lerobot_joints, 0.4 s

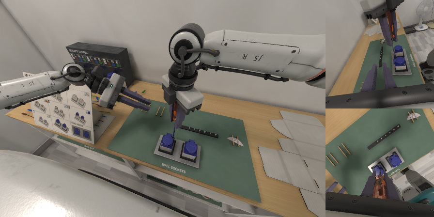R joints 103 5 -91 92 -77 90 130, 386 53 214, 0 0 -100, -68 -73 0, 25. L joints 48 81 -52 117 -54 48 -69, 431 187 215, 26 -79 -55, -96 -19 -19, 20. Torso joints 377. Base. Camera 145 24 545, 64 21 -74, 31 -95 0
{"right_j1.pos": 102.6, "right_j2.pos": 4.7, "right_j3.pos": -90.6, "right_j4.pos": 92.0, "right_j5.pos": -77.2, "right_j6.pos": 89.8, "right_j7.pos": 130.2, "right_grip.pos": 19, "left_j1.pos": 47.5, "left_j2.pos": 81.1, "left_j3.pos": -52.5, "left_j4.pos": 117.4, "left_j5.pos": -53.9, "left_j6.pos": 47.6, "left_j7.pos": -68.6, "left_grip.pos": 16, "t1.pos": 376.8, "forward.pos": 0.0, "left.pos": 0.0, "turn_left.pos": 0.0}

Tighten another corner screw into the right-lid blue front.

{"right_j1.pos": 100.7, "right_j2.pos": 4.4, "right_j3.pos": -89.8, "right_j4.pos": 92.2, "right_j5.pos": -79.4, "right_j6.pos": 90.8, "right_j7.pos": 103.8, "right_grip.pos": 0, "left_j1.pos": 47.5, "left_j2.pos": 81.0, "left_j3.pos": -52.5, "left_j4.pos": 117.3, "left_j5.pos": -53.9, "left_j6.pos": 47.7, "left_j7.pos": -68.7, "left_grip.pos": 16, "t1.pos": 377.0, "forward.pos": 0.0, "left.pos": 0.0, "turn_left.pos": 0.0}
